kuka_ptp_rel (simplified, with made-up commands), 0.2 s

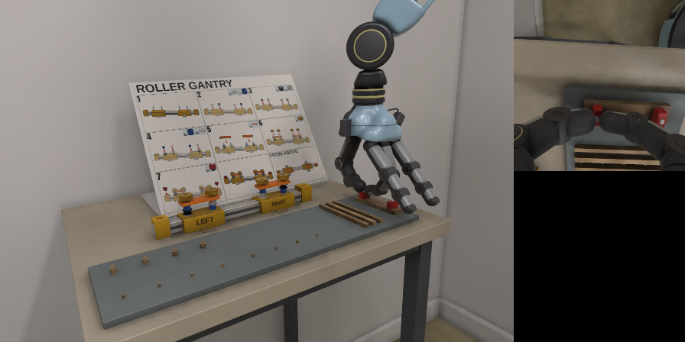R joints 72 57 37 101 -51 40 -136, 535 -473 31, 0 0 -100, -64 77 0, 3, tips 0 -16 158, 30 125 157, 0 10 160, -30 125 157. Torso joints 620. Camera 618 261 272, 18 -95 -26, -98 -17 -5

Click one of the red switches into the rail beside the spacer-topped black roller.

PTP_REL {A1 0.10, A2 -0.20, A3 0.14, A4 0.06, A5 0.14, A6 0.14, A7 -0.10}
GRIP(0.0)
SET_thumb({thumb_x 0.0, thumb_y 1.9, thumb_z -0.7})
SET_index({index_x 0.0, index_y -5.1, index_z 4.1})
SET_middle({middle_x 0.0, middle_y -1.0, middle_z -0.9})
SET_ring({ring_x 0.0, ring_y -4.3, ring_z 3.3})
